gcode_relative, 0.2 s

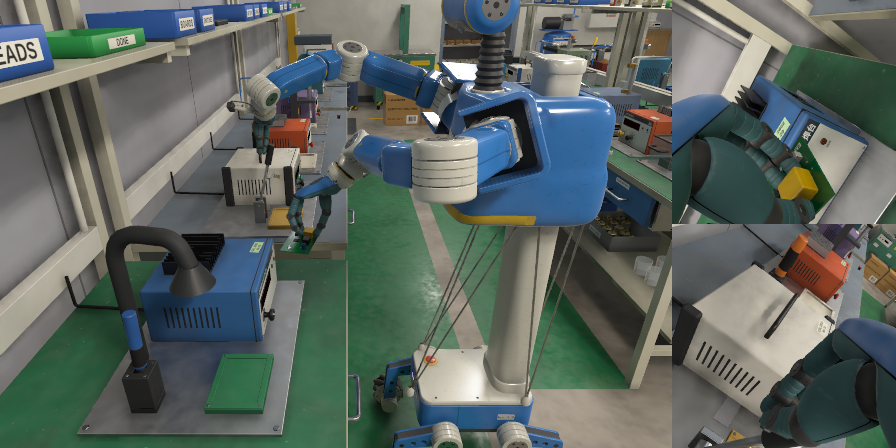R 661 -201 240, 14 0 -99, 0 -100 0, 0, tips 15 41 124, 21 51 126, 4 50 125. L 486 213 173, 13 23 -96, -98 20 -8, 19, tips 15 -29 124, 22 -63 125, 4 -64 125. Base. Camera 396 1168 655, 3 -90 -44, -100 -2 -2

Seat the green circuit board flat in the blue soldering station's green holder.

T1 G91 G1 X0.0 Y0.4 Z0.1
T1 M100 (thumb) -0.1 -4.3 1.6
T1 M100 (index) 1.0 3.0 1.3
T1 M100 (middle) -0.8 1.5 1.0
T2 G91 G1 X-0.3 Y46.5 Z-1.2 A-0.2 B0.4 C2.1 S4.6
